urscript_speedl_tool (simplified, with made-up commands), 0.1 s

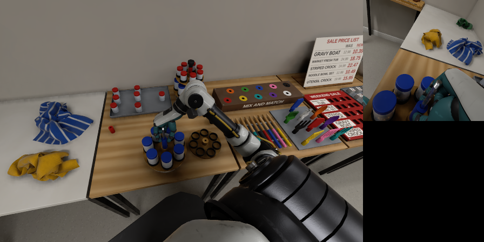R -52 499 311, -3 95 -31, -100 -4 -3, 9, tips 15 30 124, 15 63 126, 7 44 66, -10 41 59, -21 41 53. Base. Head -37 48. Camera 630, 3 78 63, 100 -3 0

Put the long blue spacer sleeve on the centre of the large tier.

speedl(in_tool([0.000, 0.000, 0.000, 0.00, 0.00, 0.00]), a=5)
rq_move(221)
set_thumb([0.000, -0.018, 0.001])
set_index([-0.001, 0.015, 0.002])
set_middle([0.000, 0.000, 0.000])
set_ring([0.000, 0.000, 0.000])
set_little([0.000, 0.000, 0.000])
set_base([0.000, 0.000, 0.00])
set_head([0.00, 0.00])
